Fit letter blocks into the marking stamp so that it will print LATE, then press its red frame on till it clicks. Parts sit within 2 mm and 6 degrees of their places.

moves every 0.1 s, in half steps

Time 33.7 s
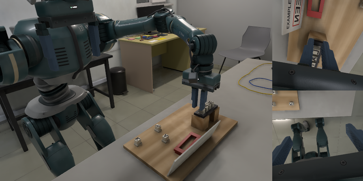C526 R462526360500600500442500419110e392483333 L544586393500600500430500572017e527518467

L429546420500492500500
L431554426502492500500
L448550443500494500500
L470540466
L487524485
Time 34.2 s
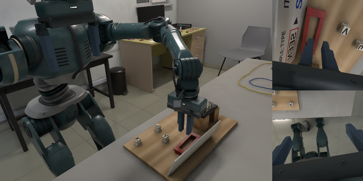C526 R462526360500600500442500419110e392483333 L531598379500600500427500568017e521525451

L496510494
hold
hold
hold
L500510502
L500520502
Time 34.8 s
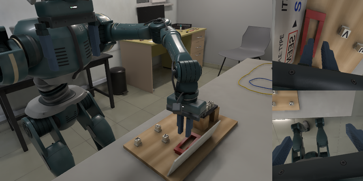C526 R462526360500600500442500419110e392483333 L530600378500600500427500568017e521526451

L502530500
L502532498
L500530500
L498522502
L496510504
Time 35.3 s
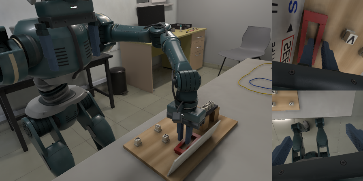C526 R462526360500600500442500419110e392483333 L530607378500600500427500568017e520530450

L492504506
L489500511
L487500513
L487498513
L490498509
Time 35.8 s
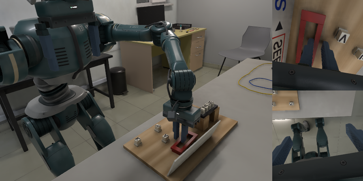C526 R462526360500600500442500419110e392483333 L527607381500600500427500568017e522529453

L496492504
L502484498
L506474494e496478494
Re500500500 L508468492500500500538e496480492
L513474487
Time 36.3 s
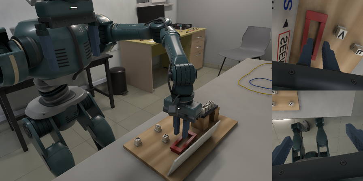C526 R462526360500600500442500419110e392484333 L528601380500600500427500568025e522526452

L517484485
hold
L504498496
hold
hold
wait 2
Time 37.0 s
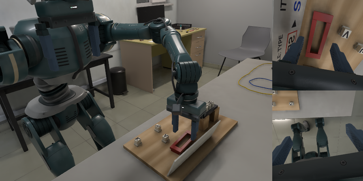C526 R462526360500600500442500419110e392483333 L530600378500600500427500568055e521526451

L500508500
L502518498
L502526498
L502528500
L500526502
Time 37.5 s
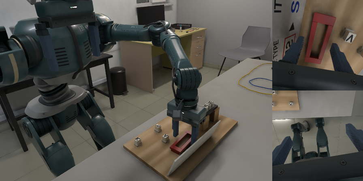C526 R462526360500600500442500419110e392483333 L531605378500600500427500568055e520528450

L500518500
L500508498
hold
hold
L500500500500500500460
L500500500500500500460
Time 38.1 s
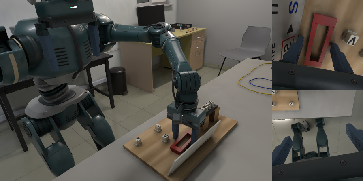C526 R462526360500600500442500419110e392483333 L531607378500600500427500568053e520530449

L500500500500500500460
L500500500500500500460
L500500500500500500490
L500500500500500500490
L500500500500500500490
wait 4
L500484500
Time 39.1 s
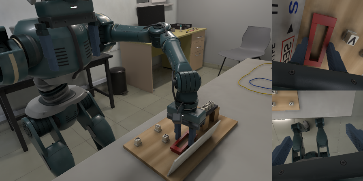C526 R462526360500600500442500419110e392483333 L531607378500600500427500568038e520530449

L500466502
L504434504
L511410511
L532404534502502500500
L552418559502504500500
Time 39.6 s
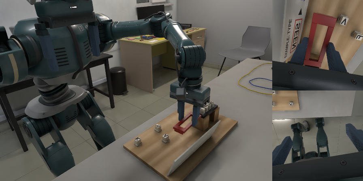C526 R461526360500600500442500419110e392483333 L535587383501600500427500569038e522520454

L573448580500506500500
L584474591500508500500
L584502589500508500500e520498571
L573516578500506500500
L549524553502504500500
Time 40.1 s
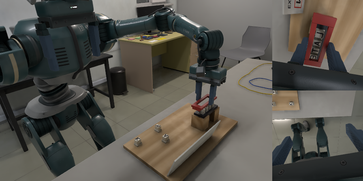C526 R462526360500600500442500419110e392483333 L555585404500600500432500573038e528517473

L528524530
L513514511
hold
L500500500
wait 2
L498504500500502500500
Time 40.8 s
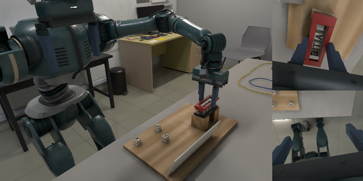C526 R462526360500600500442500419110e392483333 L557587407500600501432500573038e529519475

L498508500
L498512500
L500512500
L500514500
L500516500
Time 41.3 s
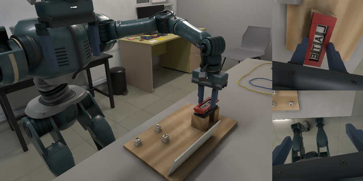C526 R462526360500600500442500419110e392483333 L557589407500600500433500574038e529520475

L500520500
L500524500
L498526502
hold
hold
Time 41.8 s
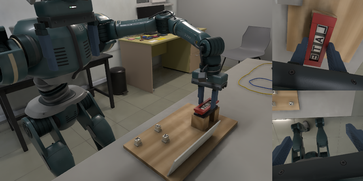C526 R461526360500600500442500419110e392483333 L557592407500600500433500574038e529522475

hold
hold
L500506500
L500514498
L500522500
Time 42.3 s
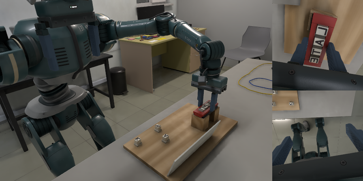C526 R461526360500600500442500419110e392483333 L557593407500600500433500574038e529522475

L500532500
L500536500
L500538500
hold
hold
L500528502
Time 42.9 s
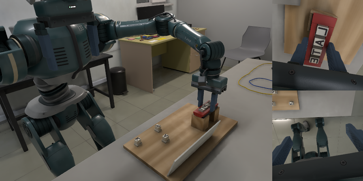C526 R461526361501600500442500419110e392483333 L557593407500600500433500574038e529523474

L500516502
L500508500
L500500500
L500498500
L500496500
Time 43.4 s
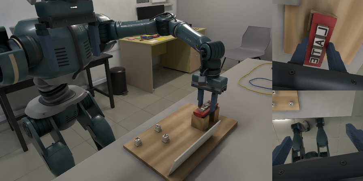C526 R462526360500600500442500419110e392483333 L557593407500600500433500574038e529522475

hold
hold
hold
L500502500
L500506500500500500516
hold
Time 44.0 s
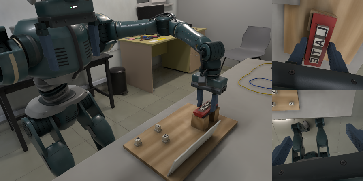C526 R462526360500600500442500419110e392483333 L557593407500600501433500574047e529522475

hold
hold
L500498500500502500526
L500486500
L500472500
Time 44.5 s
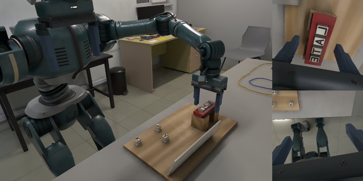C526 R462526360500600500442500419110e392483333 L557592407500600501433500574077e529522475

L500450500
L500436500
L500432500
L500442500
L500458500
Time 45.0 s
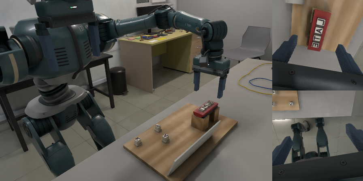C526 R462526360500600500442500419110e392483333 L557576407500600501433500574080e528516476

L500474500
hold
L500498500
hold
hold
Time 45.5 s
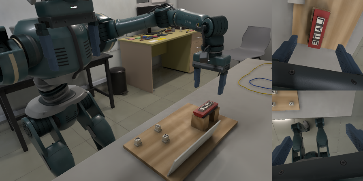C526 R462526360500600500442500419110e392483333 L557574407500600501433500574080e528514476

hold
hold
L500500500
hold
hold
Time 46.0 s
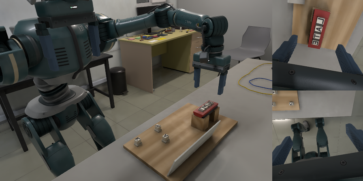C526 R462526360500600500442500419110e392483333 L557574407500600501433500574080e528514476

done
